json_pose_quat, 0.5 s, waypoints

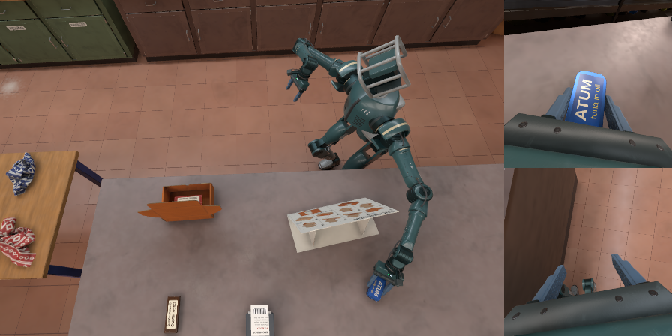R 379 -248 151, 41 1 -91, 1 -100 0, 85. L 455 812 39, 54 40 -74, 61 -80 1, 57. Base. Camera 932 651 1414, -12 -40 -91, -93 38 -4
{"right": {"position": [0.379, -0.248, 0.151], "rotation": [0.003, -0.978, -0.003, -0.211], "gripper": 0.085}, "left": {"position": [0.455, 0.812, 0.039], "rotation": [0.112, -0.882, -0.300, -0.345], "gripper": 0.057}, "base": [0.000, 0.000, 0.000]}

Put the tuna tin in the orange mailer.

{"right": {"position": [0.378, -0.248, 0.151]}, "left": {"position": [0.281, 0.769, 0.087], "rotation": [0.124, -0.856, -0.411, -0.288], "gripper": 0.048}}
